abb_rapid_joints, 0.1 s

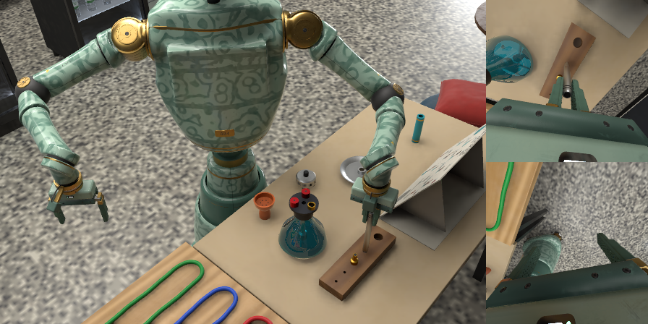R joints 51 68 -59 105 104 -101 64, 415 -390 213, 0 0 -100, 0 -100 0, 110. L joints 29 51 -28 95 95 -117 -150, 436 393 169, -1 1 -100, 51 86 0, 15. Torso joints 386. Base. Camera 1341 94 1213, -75 -3 -67, 1 100 -6
T_ROB_R: MoveAbsJ [50.8,68.2,-58.7,104.8,104.0,-101.1,64.4], vmax, fine, tool0;
T_ROB_R: g_MoveTo 110.0;
T_ROB_L: MoveAbsJ [29.5,51.2,-28.3,95.4,94.6,-117.2,-149.5], vmax, fine, tool0;
T_ROB_L: g_MoveTo 15.4;
Set_torso [386.3];
Set_base [0.0,0.0,0.0];

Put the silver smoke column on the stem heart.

T_ROB_R: MoveAbsJ [50.8,68.3,-58.7,104.8,104.0,-101.0,64.3], vmax, fine, tool0;
T_ROB_L: MoveAbsJ [33.6,54.8,-29.9,99.5,102.4,-122.3,-140.9], vmax, fine, tool0;
T_ROB_L: g_MoveTo 0.1;
